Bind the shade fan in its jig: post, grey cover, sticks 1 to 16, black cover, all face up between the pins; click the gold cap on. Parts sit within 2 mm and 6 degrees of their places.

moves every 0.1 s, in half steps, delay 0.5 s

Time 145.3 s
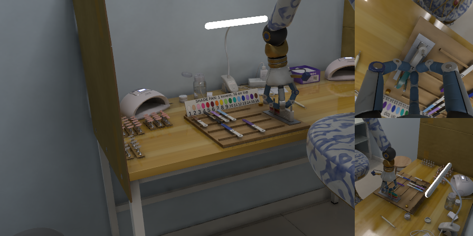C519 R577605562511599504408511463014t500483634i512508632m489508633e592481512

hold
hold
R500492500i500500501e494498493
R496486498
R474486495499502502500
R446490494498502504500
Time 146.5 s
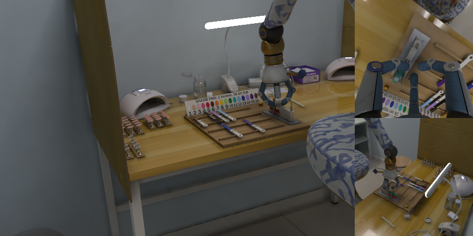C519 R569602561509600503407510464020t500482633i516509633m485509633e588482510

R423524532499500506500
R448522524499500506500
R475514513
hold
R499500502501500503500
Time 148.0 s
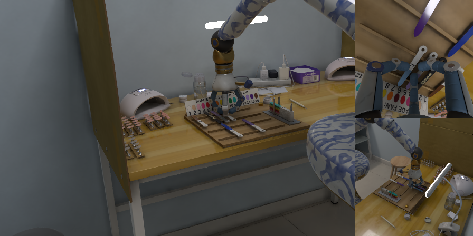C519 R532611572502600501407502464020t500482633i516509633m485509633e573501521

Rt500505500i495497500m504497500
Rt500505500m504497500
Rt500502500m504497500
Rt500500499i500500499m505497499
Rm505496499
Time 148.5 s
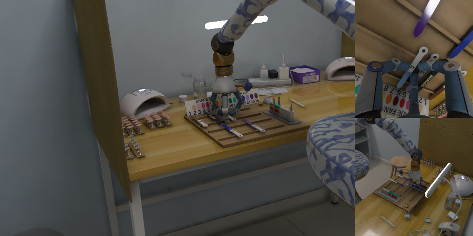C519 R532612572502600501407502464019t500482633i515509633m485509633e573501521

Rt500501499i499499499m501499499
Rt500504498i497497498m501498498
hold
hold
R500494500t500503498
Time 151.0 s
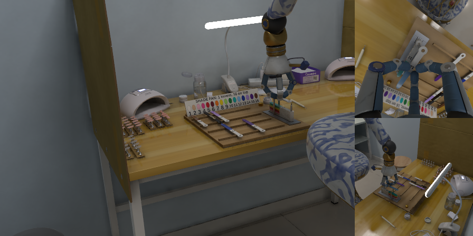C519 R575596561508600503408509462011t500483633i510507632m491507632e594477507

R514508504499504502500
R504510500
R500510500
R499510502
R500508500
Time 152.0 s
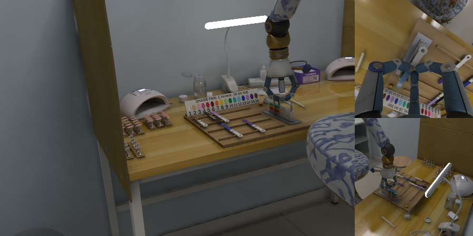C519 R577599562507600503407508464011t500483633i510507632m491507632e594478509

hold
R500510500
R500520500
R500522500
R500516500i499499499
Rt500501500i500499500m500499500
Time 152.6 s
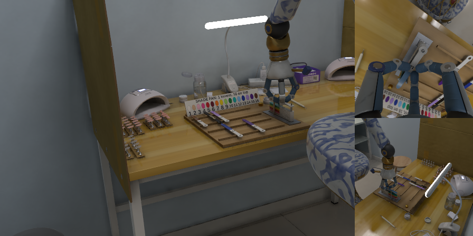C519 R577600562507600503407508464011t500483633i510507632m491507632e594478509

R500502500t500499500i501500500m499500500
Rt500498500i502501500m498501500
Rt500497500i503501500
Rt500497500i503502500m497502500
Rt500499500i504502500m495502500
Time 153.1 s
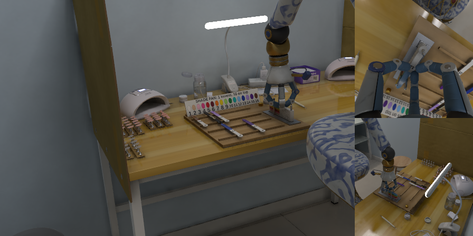C519 R577604562508600503407508464011t500484633i510507632m491507632e593480512

Rt500501499
hold
Ri501500501
hold
hold
R500492500
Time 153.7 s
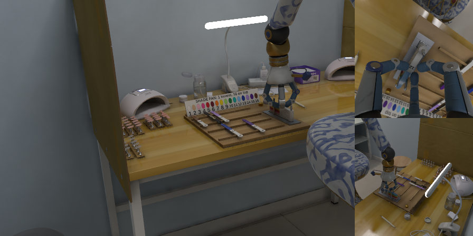C519 R577605562507600503407508464019t500481633i514509632m486509632e593480512

R498486499
R481486489
R458490477499500502500
R433496464
R419500454498500504500
R415506450
R413508449498500504500
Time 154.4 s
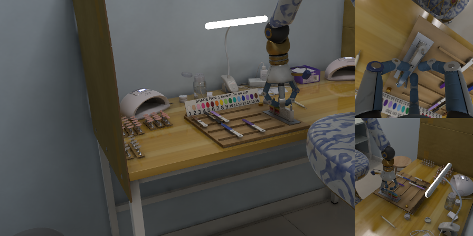C519 R576603562507600503407508464020t500482632i515509633m485510632e593479510

R414512448
R416516448498500504500
R417518449498500504500e456518481
R422520453498500504500e455520483
R438520462498500504500
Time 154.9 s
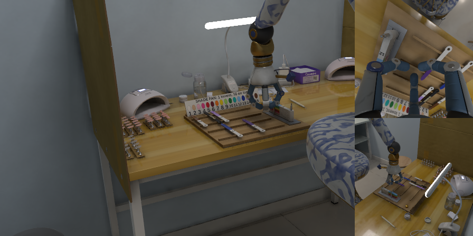C519 R557603552505600502407506464020t500482632i515509633m485510632e585480506

R457518473498500504500
R480510487
R493504495
hold
hold
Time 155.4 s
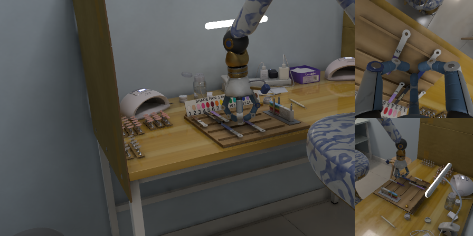C519 R536607539503600501407503464020t500482632i515509633m485510632e574485502

R500506500
R500514500500498500500
R500514500
R500510500
hold
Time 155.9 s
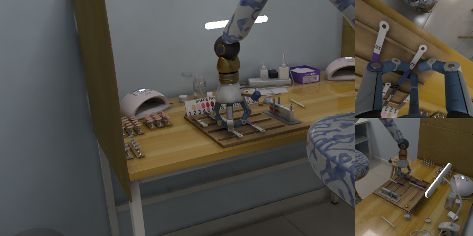C519 R532609536502600501407502464020t500482632i515509633m485510632e572486501

hold
Rt500503500i497498499m502498500
Rt500505500i496497499m504497500
Ri496497500
Rt500502500i499499500m504497500
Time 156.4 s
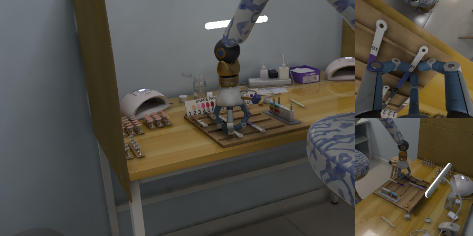C519 R532612536502600501407502463020t500482632i515509633m485510632e571487502

Rt500499499i501500500m504497500
Rm504497500
Rt500501499i499499499m501499499
Rt500504498i497498498m501499498
Rm500499498
Rt500503499i498498499m500498499
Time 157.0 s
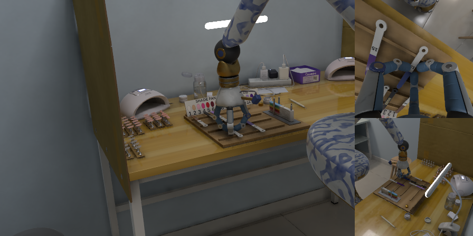C519 R532612536502600501407502463014t500484633i512508633m488508633e571487502

hold
Rm500497499
Ri500498500
hold
R500494500
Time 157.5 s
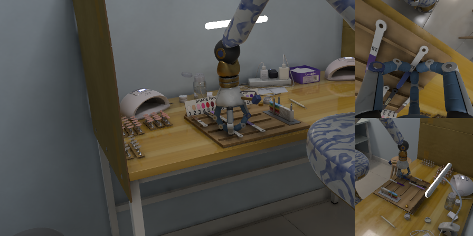C519 R532612536502600501407502463012t500484633i511508632m490507632e571487502

R504486502
R518478510
R534472521501500498500
R556468537502500496500
R571468548502500494500
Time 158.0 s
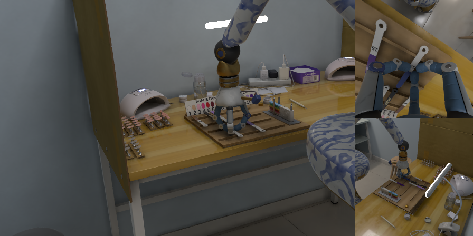C519 R532612536502600501407502463012t500484633i511507632m490507632e571487502

R582470553
R584472554502500496500
R586474552502500496500
R584476552501500494500
R583478549501500494500
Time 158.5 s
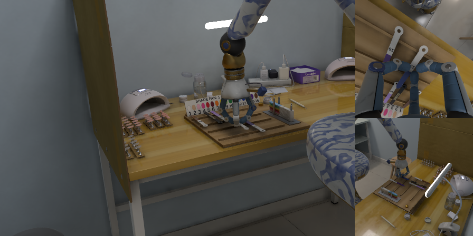C519 R540605541503600501407504463012t500484633i511507632m490507632e579482503

R576482546502500494500
R561488535e516496503
R542492523502500496500e506498501
R522496510502500496500
hold
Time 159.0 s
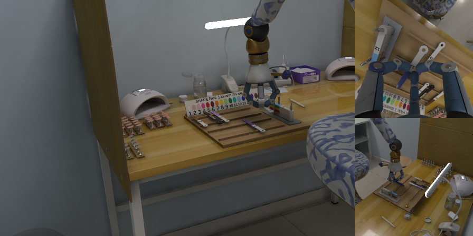C519 R563598555507600502407507463012t500484633i511507632m490507632e590478506

hold
R500500500
R502500501
R509502504498500499500
R515504506498502499500
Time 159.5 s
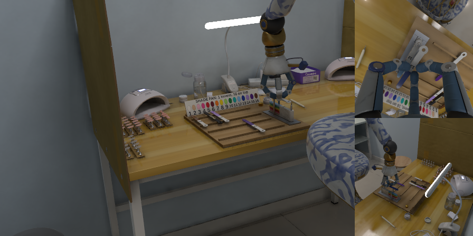C519 R575596562510599504408510463012t500484633i511507632m490507632e593477506

R511508505
R504510502
R500510500
R500510500
R501508498
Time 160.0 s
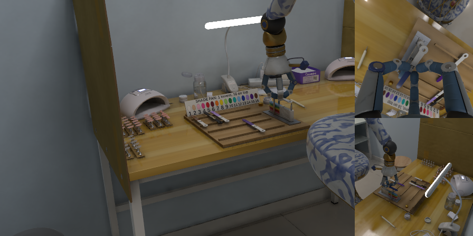C519 R576597562510599503407511464012t500484633i511507632m490507632e593478507

R501508498
R500506500
R500504500
R500502500i499499499m501498499
hold
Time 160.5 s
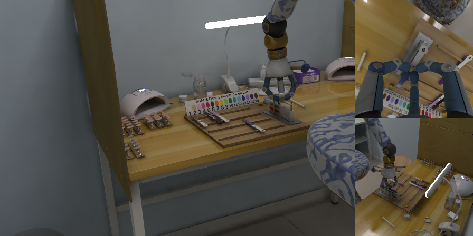C519 R577599563510599503407511464012t500484633i511507632m490507632e592479509

hold
hold
R500508500
R500516500501500498500
R500516500
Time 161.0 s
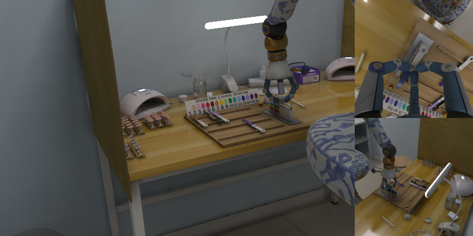C519 R577600563510599503407511464012t500484633i511507632m490507632e592479509

R500512500t500502499
Rt500501500m500499500
R500502500t500499500i501500500m499500500
Rt500498500i502501500m499501500
Rt500497500m498501500
Ri503502500m496503500
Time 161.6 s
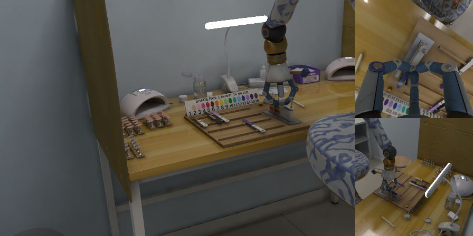C519 R577603563511599503407512464012t500484633i511507632m490507632e591481511

Rt500500499i503501500m495502500
Ri503501501
hold
hold
R500494500
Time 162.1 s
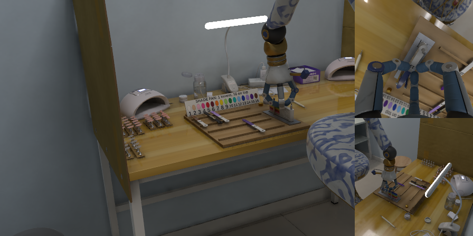C519 R577604563511599503407512464015t500481634i512508632m489508632e591481511

R497488501
R477486499499500502500
R453490497498500504500
R428496501498500504500
R412502508498500504500
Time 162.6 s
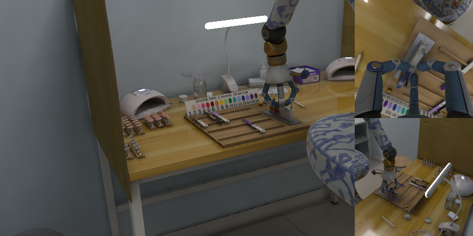C519 R577603563511599503407512464020t500482633i515509632m485510632e591481511

R403506513498500504500
R400510515499500506500
R401514516499500506500
R403518519499500506500
R404520520499500506500
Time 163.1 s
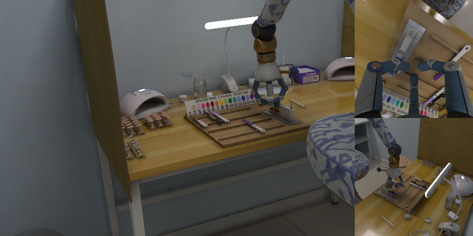C519 R563601563509600502407509464020t500482633i515509632m485510632e586483511

R411520518499500506500
R433520515499500506500
R454520511
R476512505500500504500
hold
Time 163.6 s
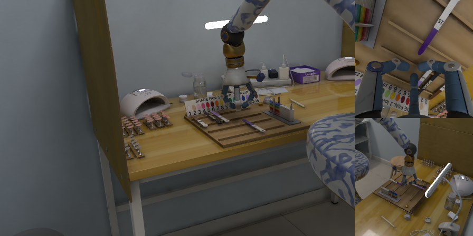C519 R537605568505600501407505464020t500482633i515509632m485510632e575494516

hold
hold
R500508500
R500514500
R500514500
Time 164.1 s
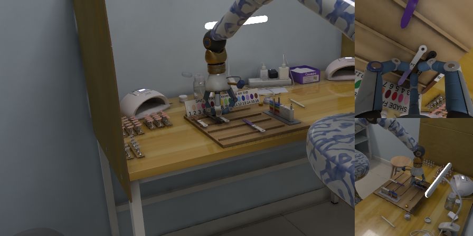C519 R526609570502600500407502464020t500482633i515509632m485510632e570502519

R502510501
hold
hold
Rt500503500i498499500m501499501
Rt500506500i496498500m503497501
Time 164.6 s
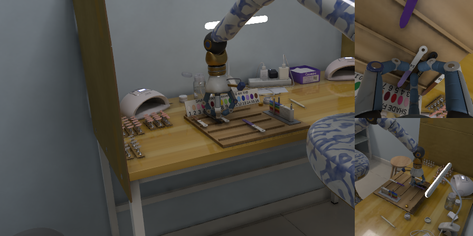C519 R526611570502600500407502464020t500482633i515509632m485510632e570503520

hold
Rt500505500i496498500m504497500
Rt500501499i500499500m501499499
Rt500502498i498497498m502498498
Ri499497498
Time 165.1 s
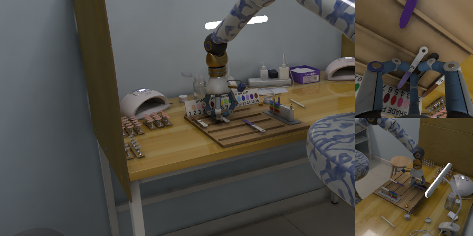C519 R526612570501600500407501464017t500484633i514508632m486509632e570503520

hold
hold
R500494500
R503486499
R518476495501500498500
R539472491e515464480
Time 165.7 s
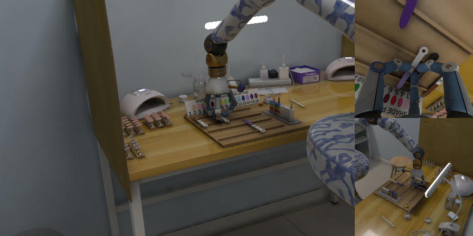C519 R526612570502600500407502464013t500485633i512508632m488508633e570503520

R565468485502500496500
R583468479502500496500
R595470478502500496500
R596472478500500496500
R598474479500500496500
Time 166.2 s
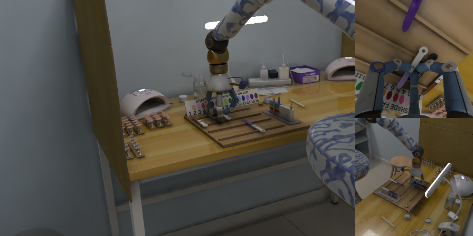C519 R530608569502600501407502464013t500485633i512508632m488508632e572499518

R599474482500500496500
R598478486500500496500
R587482490500500496500
R569488497500500496500
R548492501500500496500
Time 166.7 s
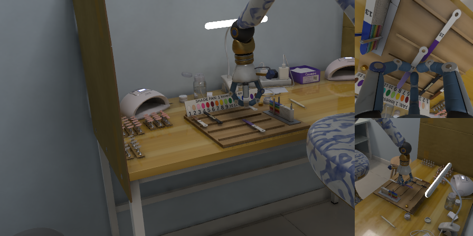C519 R554600564505600503407505464013t500485633i512508632m488508632e584484511

R525496502
hold
R500500500501500498500
hold
hold
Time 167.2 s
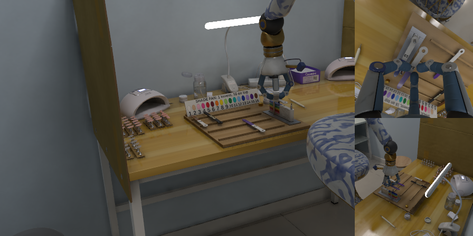C519 R574596562507600503407508464013t500485633i512508632m488508632e594477507

R509502504498500506500
R517504505495502511500
R515508505
R506510502
R499510502
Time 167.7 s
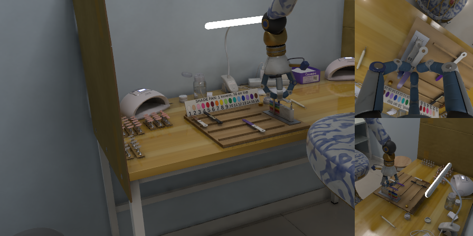C519 R575596562509600503407509464013t500485633i512508632m488508632e594477507

R500508500
R500508500
R500508500
R500506500
R500504500
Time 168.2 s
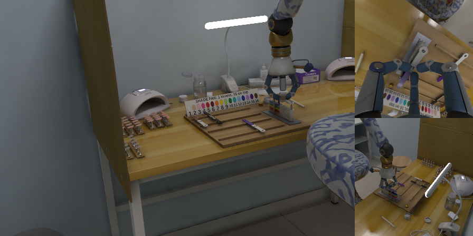C519 R577598563504600501406504465013t500485633i512508632m488508632e597478509

hold
hold
hold
R501510498
R501520498i499499499
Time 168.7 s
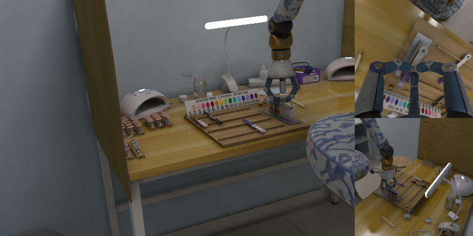C519 R577600562504600501406504465013t500485633i512508632m488508632e596478510

R500516500t500501500i500499500m500499500
Rt500499500i501500500m499500500
Rt500498500i502501500m498501500
Rt500497500i503501500
Rt500497500m498501500
Ri502501500m498501500
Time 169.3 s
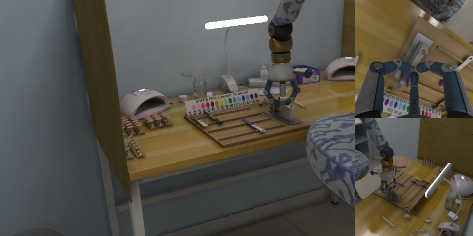C519 R577603562504600501406504465013t500485633i511508632m488508632e596480512

Ri502500500m498500500
Rt500500499
hold
Rt500501500
hold
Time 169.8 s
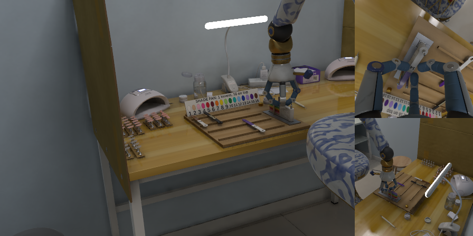C519 R577603562504600501406504465020t500481633i514509632m485510632e596480512

hold
R500492500
R497486497
R479488484
R457494468499500502500
R436506453
R422516443
R417526440499498502500e450510480
R420530444e448514484
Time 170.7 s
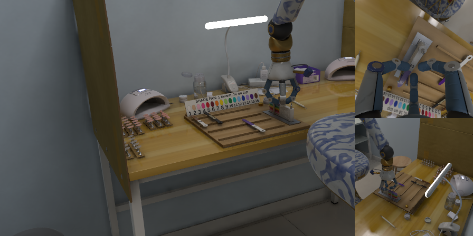C519 R576601561504600501406504465020t500482633i515509632m484509632e595479510

R437530453
R457526468499500502500
R479514484
R492504494
hold
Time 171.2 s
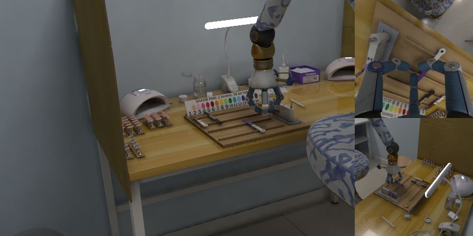C519 R556606547502600501407503464020t500482633i515509632m484509632e585480505

hold
R500508500
R500514500
R500514500
R500510500
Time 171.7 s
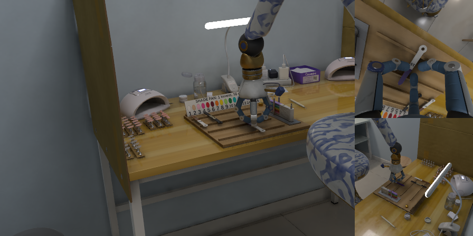C519 R550609543502600501407502464020t500482633i515509632m484509632e581482505

hold
R500502500
Rt500503500i498499500m502499500
Rt500505500i496498500m504497500
Rt500505500
Rt500500499i496497500m500499500
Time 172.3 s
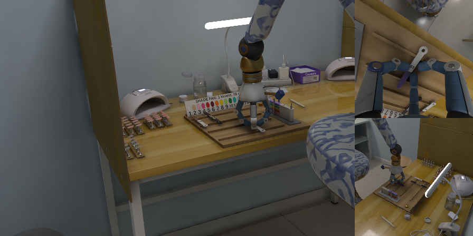C519 R550612543502600501407502464020t500482633i515509632m484509632e580484506

Rt500499499i496496500m499500499
Ri496496499
Rt500503499i499498498m503498498
hold
hold
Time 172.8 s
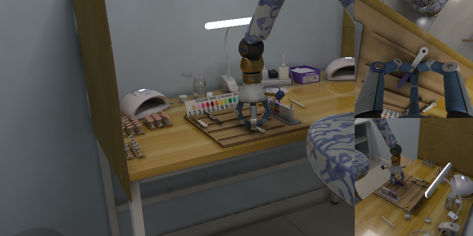C519 R550612543502600501407502464015t500485633i513509633m487509633e580483506

hold
R500494500m500498500
R504486502
R517472512501500498500
R532460527502502496500i499498499m501498499
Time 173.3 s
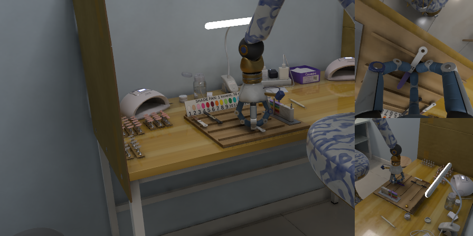C519 R550612543502600501407502464013t500484633i511508632m488508632e580483506

R552452542502502494500
R568450553502500494500
R579454560502500494500
R577462559502502494500
R563478547502502494500
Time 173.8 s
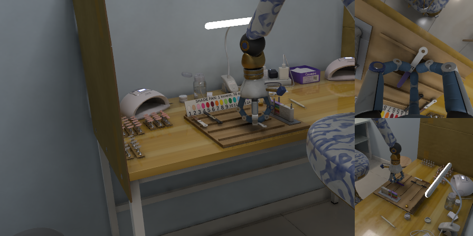C519 R553607545503600501407503465013t500484633i511508632m488508632e583481505

R545492532502502494500
R523498517
hold
R501500498501500498500
hold
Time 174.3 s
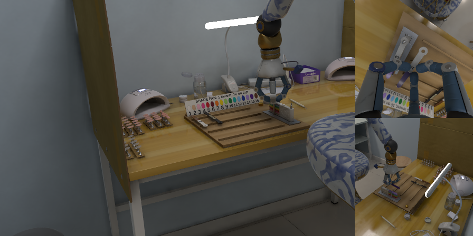C519 R572596559507600503406508466013t500484634i511507632m488508632e593477506

hold
R509502504505498498500
R515504505509496495500
R512506503508496497500
R504510500
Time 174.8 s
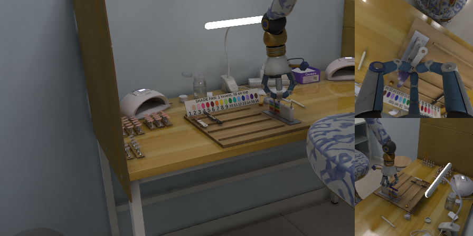C519 R575596561509599504406510466013t500484634i511507632m488508632e593477506

R502510501
R500510500
R500508500
R500508500
R500506500
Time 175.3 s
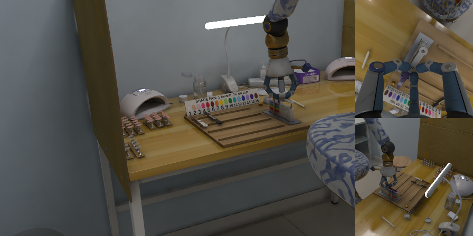C519 R577598562511599509407513465013t500484634i511507632m488508632e593477506

R500504500
hold
hold
R500500500
hold
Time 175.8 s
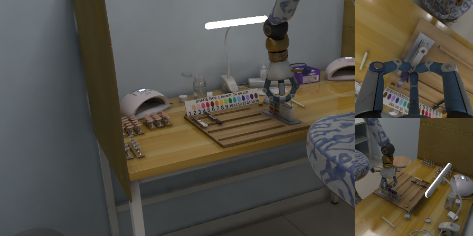C519 R577600562511599509407513465012t500484634i511507632m489507632e592478507

hold
R500506500
R500514500
R500512500t500502499i501499500m500499500
Rt500500499i503500501m498501501
Rt500498499i505501501m496501501
hold
Rt500498500i504502501
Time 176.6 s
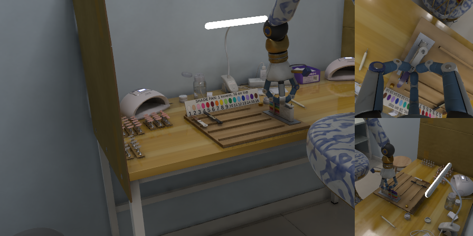C519 R577601562511599509407513465012t500484634i511507632m489507632e591479508

Ri504502501
hold
Ri501500500
Ri499500500
hold
